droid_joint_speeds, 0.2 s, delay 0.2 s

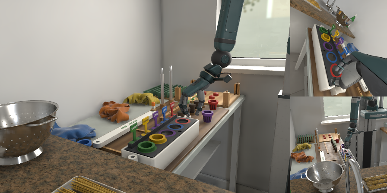R joints 50 56 115 -28 0, 397 -385 116, 0 -1 -100, 64 -77 1, 22, tips 15 28 124, 21 65 125, 4 65 126. Torso joints 824. Base. Camera 1226 -27 427, -79 -56 -26, -57 82 -4

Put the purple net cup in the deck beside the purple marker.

[0.37, 0.00, 0.37, -0.34, 0.04, 0.77, 0.000, 0.000, 0.000, 0.000, 0.000, 0.000, 0.000, 0.000, 0.000, 0.000, 0.000, 0.000, 0.00]
